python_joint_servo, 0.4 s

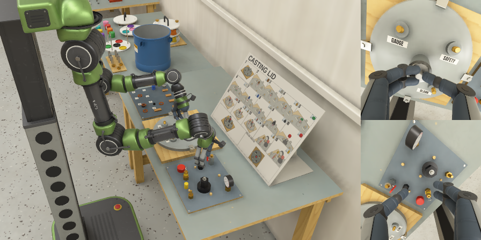R joints 25 2 110 36 -91 122, 481 -338 965, 0 0 -100, -76 -65 0, 50, tips 0 -34 145, 12 33 147, -12 33 147. L joints -21 9 92 32 -78 124, 507 -2 912, 0 2 -100, 23 -97 -2, 3, tips 0 10 130, 12 -9 130, -12 -10 130. Torso joints 734. Base. Camera -10 -1317 1987, 29 74 -60, 93 -36 1
right.servo_j([0.438, 0.028, 1.912, 0.623, -1.597, 2.128])
right.gripper.move(0.050)
right.move_thumb(0.000, -0.034, 0.145)
right.move_index(0.012, 0.033, 0.147)
right.move_middle(-0.012, 0.033, 0.147)
left.servo_j([-0.368, 0.155, 1.603, 0.555, -1.366, 2.163])
left.gripper.move(0.003)
left.move_thumb(0.000, 0.010, 0.130)
left.move_index(0.012, -0.009, 0.130)
left.move_middle(-0.012, -0.010, 0.130)
torso.move(0.734)
base.move(0.000, 0.000, 0.000)

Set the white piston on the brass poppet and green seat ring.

right.move_index(0.012, 0.033, 0.146)
right.move_middle(-0.012, 0.033, 0.146)
left.servo_j([-0.369, 0.155, 1.594, 0.556, -1.357, 2.159])
left.gripper.move(0.000)
left.move_thumb(0.000, 0.009, 0.130)
left.move_index(0.012, -0.008, 0.130)
left.move_middle(-0.012, -0.009, 0.130)
